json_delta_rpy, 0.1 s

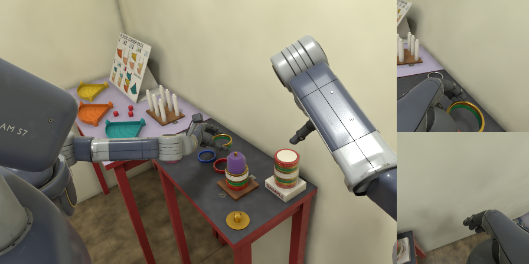R 573 -53 319, 11 36 -93, 63 -75 -21, 96, tips 15 -12 123, 21 106 124, 4 106 125, -13 107 122, -28 104 102. L 624 325 127, 72 -33 -61, -47 -88 -8, 66, tips 15 -6 124, 24 -87 125, 6 -87 125, -10 -40 66, -21 -39 60. Base. Camera 80 -298 718, 49 67 -55, 75 -65 -12

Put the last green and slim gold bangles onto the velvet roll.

{"left": {"position": {"x": -5.7, "y": -15.0, "z": 13.5}, "rotation": {"roll": 0.0, "pitch": 0.1, "yaw": -0.7}, "grip": 0.66, "index": {"index_x": -0.1, "index_y": 1.2, "index_z": 0.0}}}
